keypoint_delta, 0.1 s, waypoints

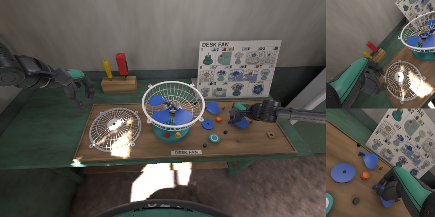R 333 558 398, 0 100 0, 1 0 100, 0, tips 15 38 124, 16 54 125, 6 44 72, -10 40 64, -21 39 58. L -254 337 322, 0 100 0, -22 0 -98, 23, tips 15 -28 124, 24 -66 125, 7 -65 126, -10 -40 66, -21 -39 60. Base. Head 0 49. Camera 1427, 0 77 64, 100 0 0

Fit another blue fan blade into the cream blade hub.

R495468500501500500500500500t501507499i501494499m500500496r500500497l501500497 L500500500501500503498500495t500500500m500500500r500499500l500500499 B500500500 E501497
